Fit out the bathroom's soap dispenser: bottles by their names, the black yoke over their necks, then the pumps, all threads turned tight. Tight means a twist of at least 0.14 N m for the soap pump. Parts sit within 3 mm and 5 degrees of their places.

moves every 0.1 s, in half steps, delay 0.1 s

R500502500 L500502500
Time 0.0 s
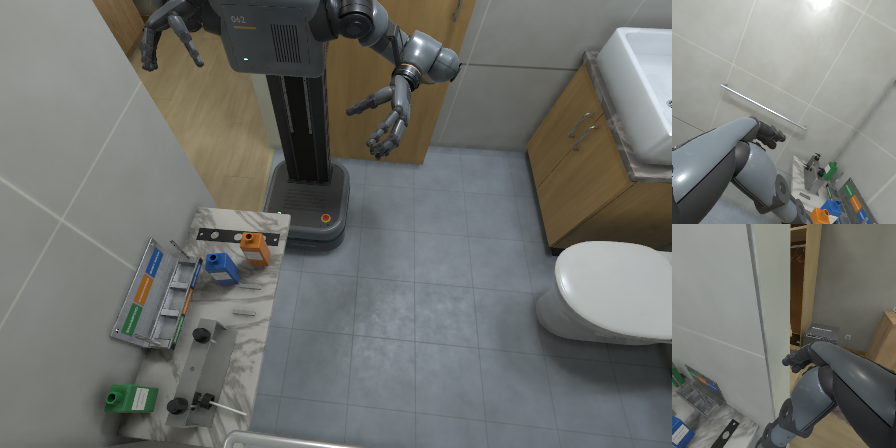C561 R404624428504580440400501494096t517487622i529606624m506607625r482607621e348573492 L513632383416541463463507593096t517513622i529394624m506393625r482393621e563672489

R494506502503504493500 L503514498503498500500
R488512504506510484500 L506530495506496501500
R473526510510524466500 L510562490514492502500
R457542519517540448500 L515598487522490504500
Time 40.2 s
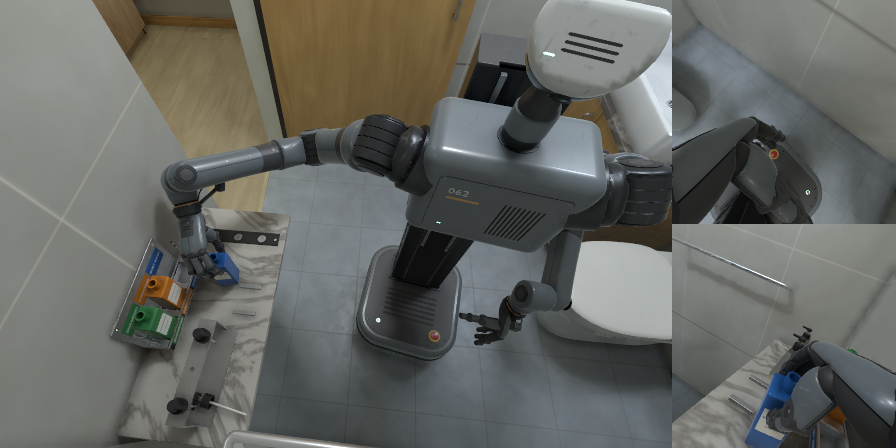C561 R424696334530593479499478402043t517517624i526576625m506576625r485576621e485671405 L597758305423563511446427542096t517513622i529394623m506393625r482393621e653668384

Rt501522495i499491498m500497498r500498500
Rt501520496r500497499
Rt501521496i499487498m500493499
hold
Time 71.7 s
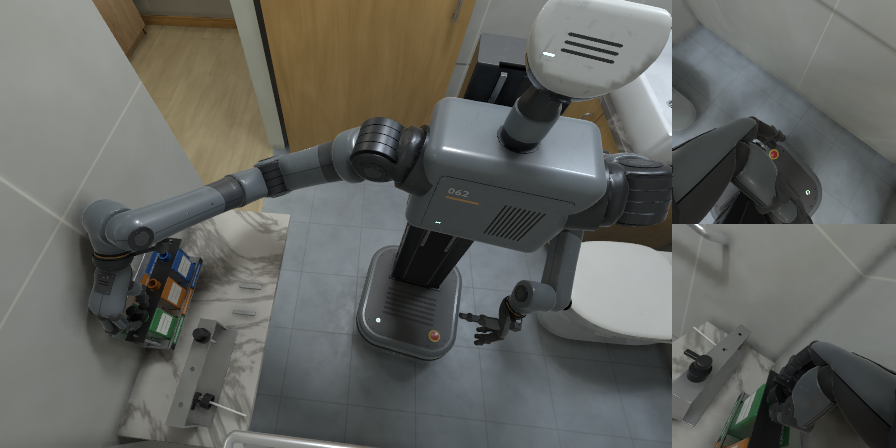C561 R392677296498600493474492404024t517525624i525565625m506565624r486543556e461664376 L597758305423563511446427542096t517513622i529394623m506393625r482393621e653668384

hold
R500504500t501514497m500495499
R500506500t501510498i500495499m500496499
Rt500503500i500498500m500499500
Rt500499500i500501500m500500499
R501500502497500500500t500499500i500501500m500501500
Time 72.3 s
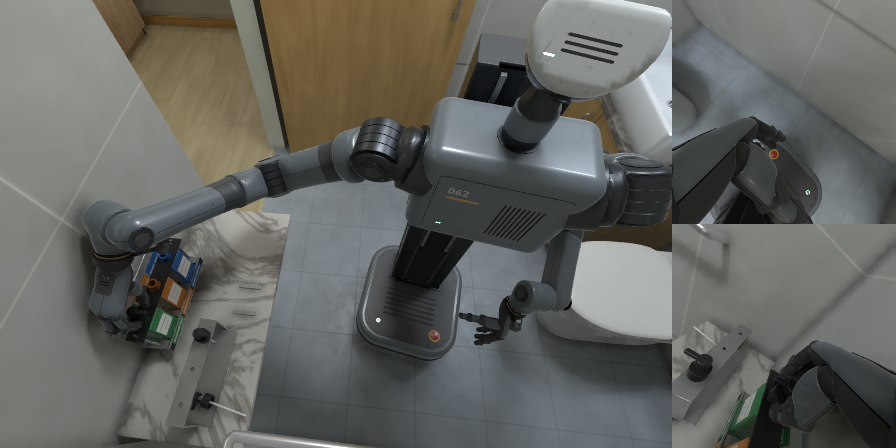C561 R392678296498600493474492404025t516525624i525565625m506566625r486543556e461665376 L597758305423563511446427542096t517513622i529394623m506393625r482393621e653668384

R501496502494498502500t500499500i500502500m500502500
R504486499490490517500t501498500i500502500m500503500
R512478496486482532500t501495500i501507500m500506500r500499502
R523470494481476546500t500491500i501512500m500510500r500499505
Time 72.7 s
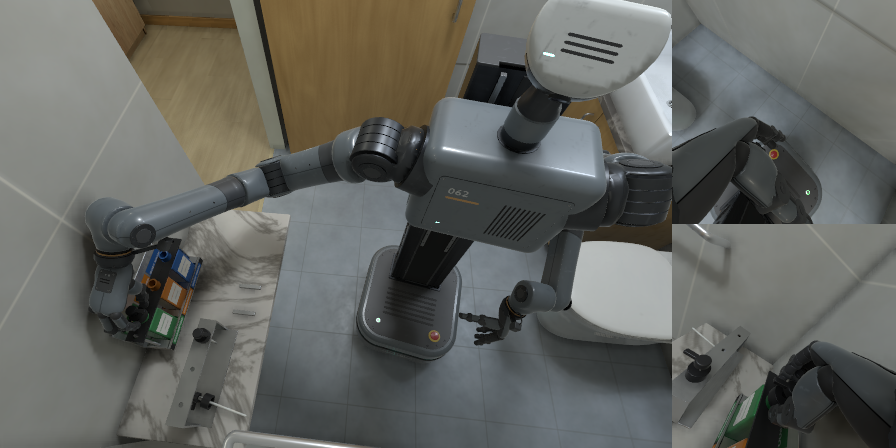C561 R392676296493599488478487403029t516522624i525567625m506568625r486543556e462666377 L597758305423563511446427542096t517513622i529394623m506393625r482393621e653668384

R531466488480472551500t500487499i501515499m500514500r500499505
R534478478486480535500t500490500i501511500m500511500r500499505
R532494465495492513500i501506500m500507500r500499505
R517502451r500499505
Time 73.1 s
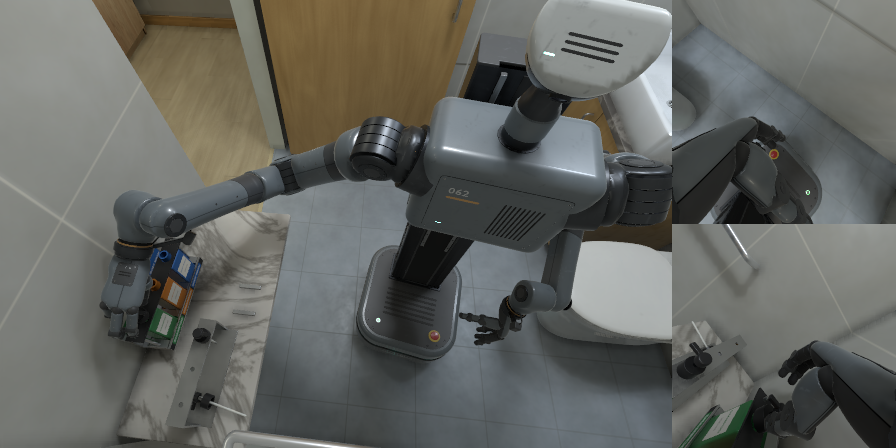C561 R397670293467590473501472404056t517510624i527583625m506582625r487541562e469672382 L597758305423563511446427542096t517513622i529394623m506393625r482393621e653668384

R498502442500500500500
R477504450t500502500
R457504464
R447502489
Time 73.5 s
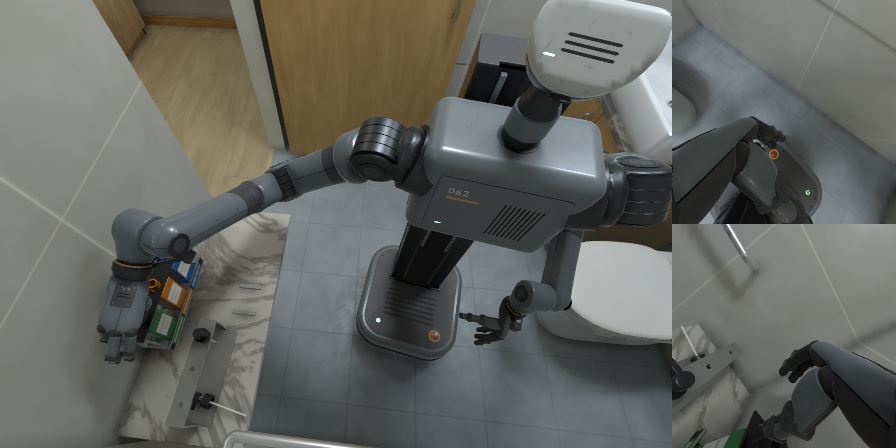C561 R398670283466590473502472404062t517506624i527585625m506585625r487540566e466671376 L597758305423563511446427542096t517513622i529394623m506393625r482393621e653668384

R444502511t500503499
R457504536t499502499
R473502551
R499504557
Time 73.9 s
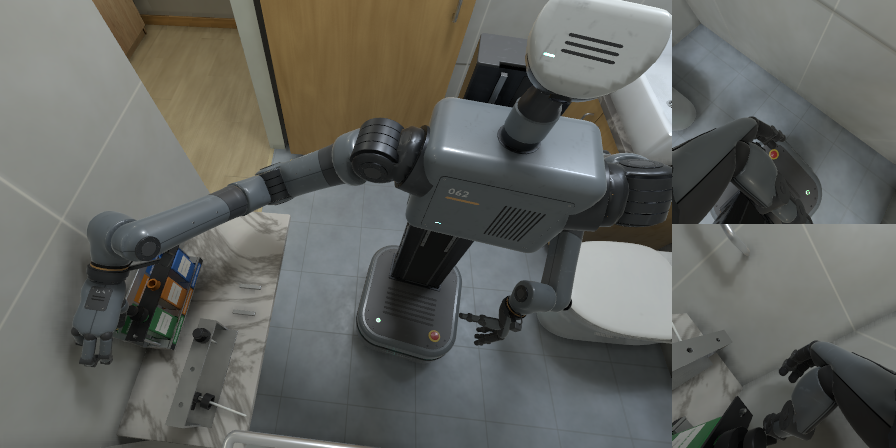C561 R387670283466590472502472404057t518511623i527585625m506585625r487540567e462667373 L597758305423563511446427542096t517513622i529394623m506393625r482393621e653668384

R523504552t499497500
R544506537t499496500
R555504515t500495500
R555504488
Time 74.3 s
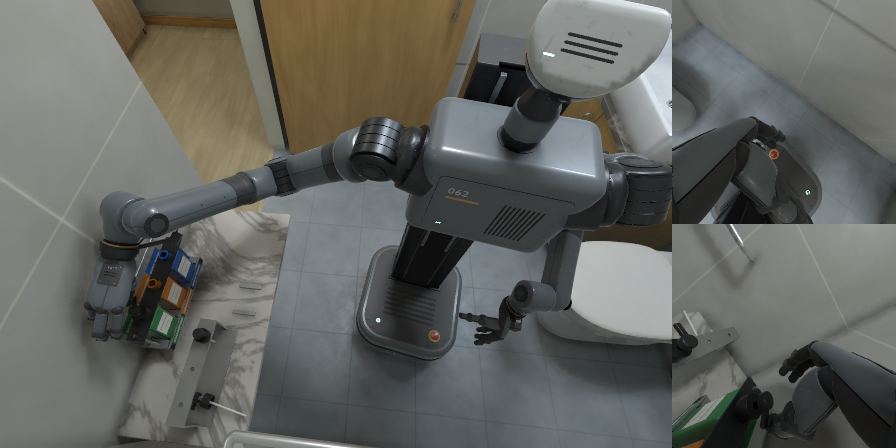C561 R389670293466590472502471404057t516512623i527585625m506585625r487540567e467670380 L597758305423563511446427542096t517513622i529394623m506393625r482393621e653668384

R546502465t501497501
R524502448t502499501
R502502442
R478504449t502502500
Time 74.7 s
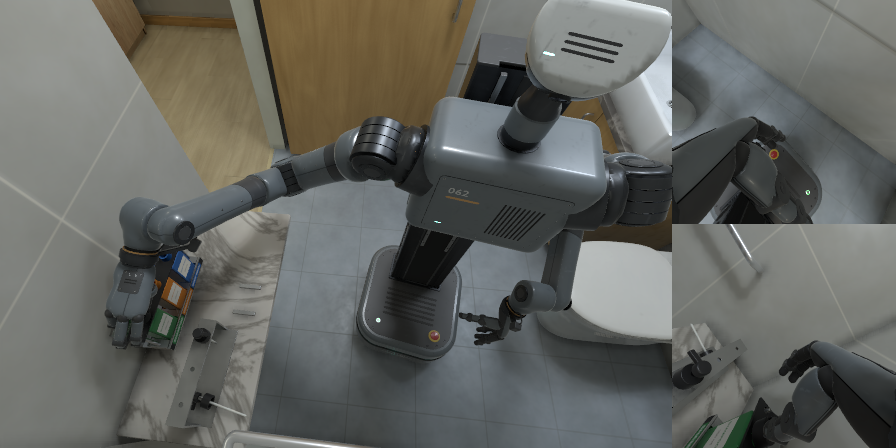C561 R399670288466590473502472404064t515505624i527585625m506585625r487540567e469672381 L597758305423563511446427542096t517513622i529394623m506393625r482393621e653668383

R458504462t502504500
R445502485t501505500
R444502511
R457502536t499503500
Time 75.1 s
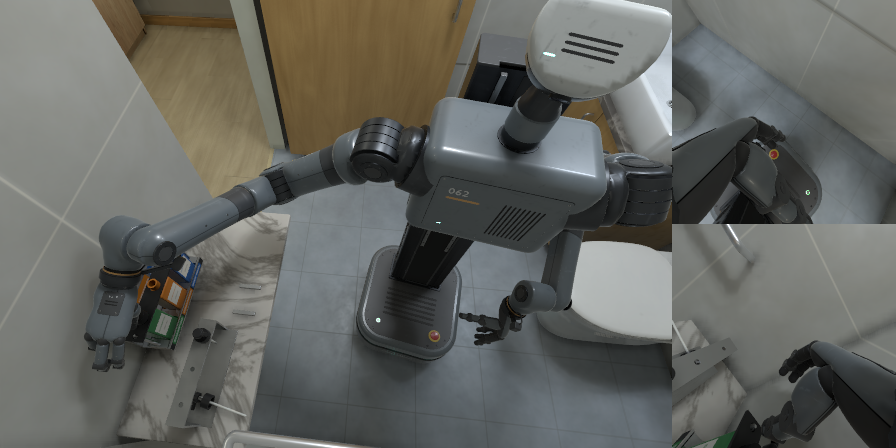C561 R392671280466590473502472404062t519507624i527585625m506585625r487540567e463668373 L597758305423563511446427542096t517513622i529394623m506393625r482393621e653668384

R475502550
R498504558t498500500
R520504555t498498500
R541504537t499496500
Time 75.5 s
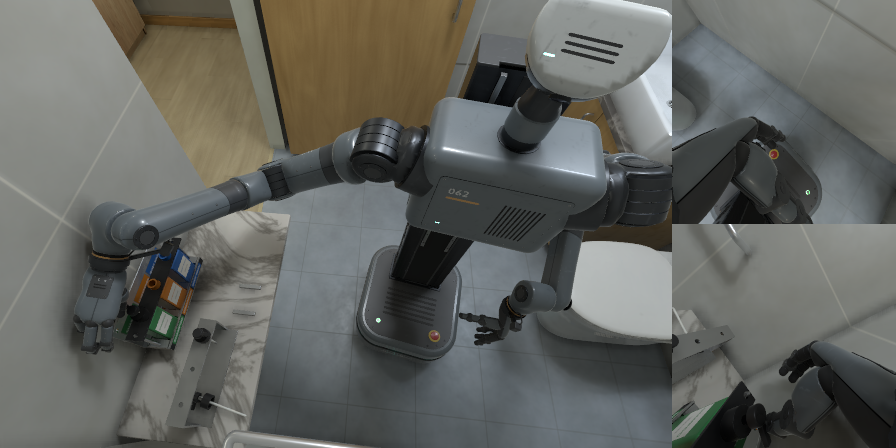C561 R386671289466590472503471404056t517512624i527585625m506585625r487540567e464668376 L597758305423563511446427542096t517513622i529394623m506393625r482393621e653668384

R553504516t500496500
R553504491t500496500
R543502474t501497500
R527502473t502498500
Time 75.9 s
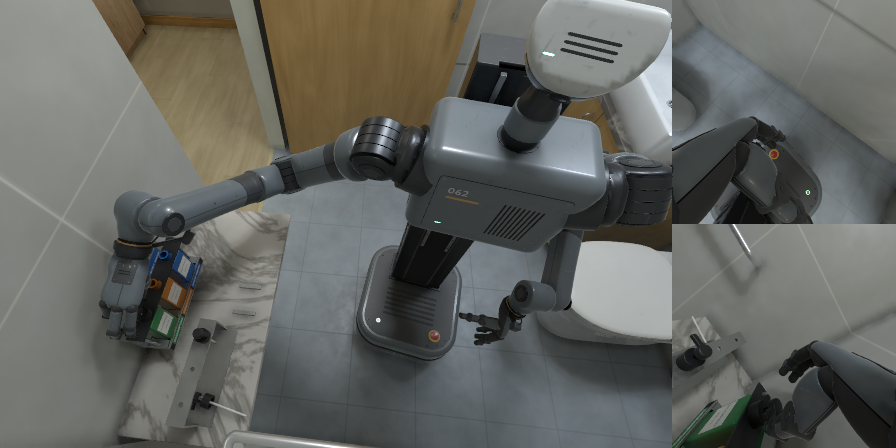C561 R396671294466590472502472404060t515508624i527585625m506585625r487540567e469672383 L597758305423563511446427542096t517513622i529394623m506393625r482393621e653668383

R512502482
R502500496t503501500
R497498510501502494500t503501500i500498500m500497500
R487502517506508484500t502505501i500499500m500498500
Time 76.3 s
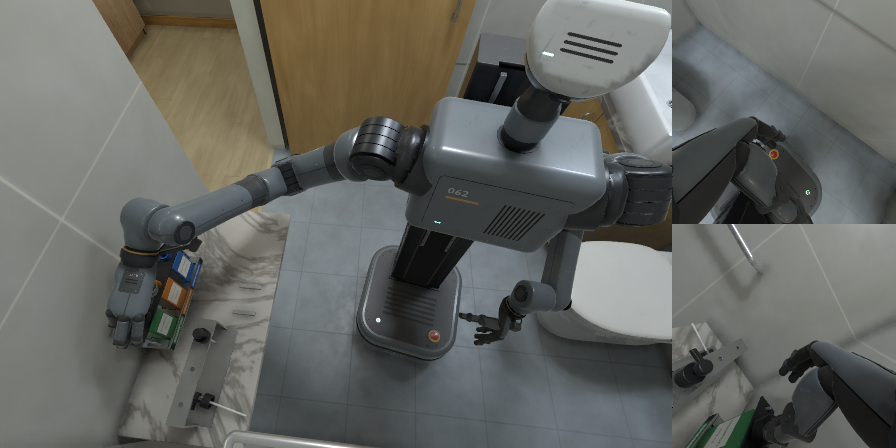C561 R399671290466590473502472404064t515504623i527585625m506585625r487540567e470672382 L597758305423563511446427542096t517513622i529394623m506393625r482393621e653668383

R477504519511512475500t501512500i500496499m500495499r500500498
R471510518514516465500t501522498i499491499m500490498r500500497
R471514514515518460500t501523497i499489499m500489498r500500497
R475512510515516467500t499498500i500499500m500500501r500500502
